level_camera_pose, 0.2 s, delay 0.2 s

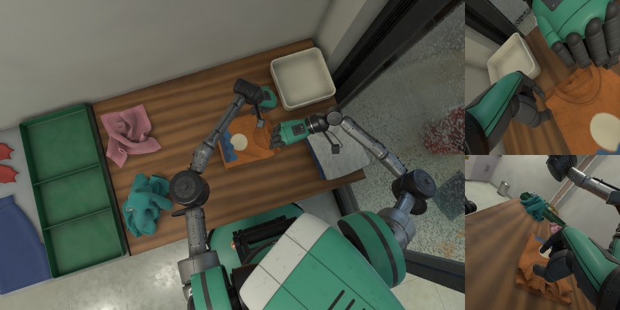R 158 1084 214, -41 90 -15, -86 -44 -27, 14, tips 15 26 124, 15 67 125, 7 43 75, -10 40 66, -22 40 59. L 99 1082 338, -23 97 -8, -92 -25 -29, 14, tips 15 -26 124, 15 -67 126, 7 -44 75, -10 -40 66, -22 -40 59. Base. Camera 1164, 0 99 17, 100 0 0
R539771304459590485414456473014t500500500i500500500m500500500r500500500l500500500 L525771335477597492408475471014t500500500i500500500m500500500r500500500l500500500 B500500500

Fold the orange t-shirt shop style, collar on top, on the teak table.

R536764304468594489410466472014 L522764332484599494406483470015t500500501
